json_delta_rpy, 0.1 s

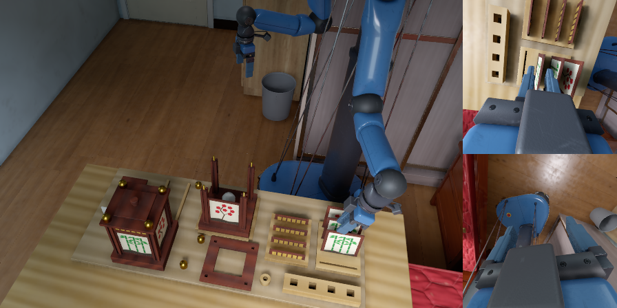R 311 -225 983, 0 0 -100, 0 -100 0, 94. L 303 565 942, 29 -18 -94, -52 -85 0, 22. Base. Camera 829 1082 1940, -23 -65 -72, -94 33 0

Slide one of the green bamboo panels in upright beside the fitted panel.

{"left": {"position": {"x": -0.5, "y": 0.0, "z": -6.2}}}
